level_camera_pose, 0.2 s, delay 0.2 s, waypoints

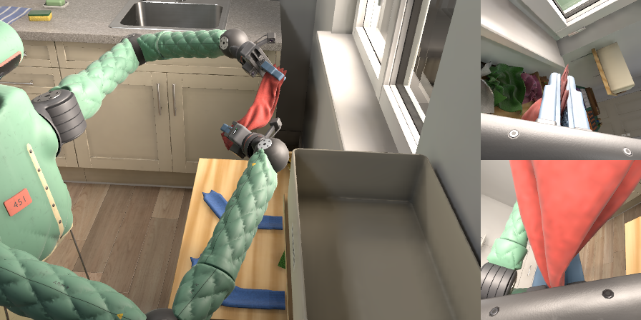R -19 705 1187, -54 15 83, 62 73 27, 4. L 122 571 1251, 61 14 -78, -45 -75 -49, 4. Camera 933, 1 56 83, 100 -3 0
R495676547446515583562573527004 L531643563561514422455425451004

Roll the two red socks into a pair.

R493666542449510586531595508003 L536653563555524420494406467000
